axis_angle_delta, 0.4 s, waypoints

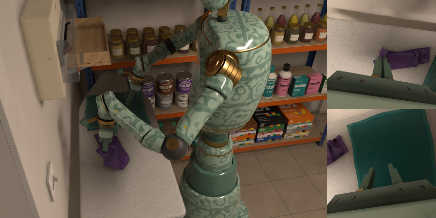R 448 -87 955, 39 12 -91, 26 -97 -1, 40. L 475 309 999, 13 3 -99, 15 -99 -1, 4. Base. Camera 203 1281 1893, 4 -81 -58, -100 -5 1

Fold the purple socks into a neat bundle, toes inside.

right position: 0.0 0.0 0.0
left position: 0.2 -8.0 -0.1; rotation: -0.04 -0.01 1.00 11.0; gripper: 0.4
base: 0.0 0.0 0.0
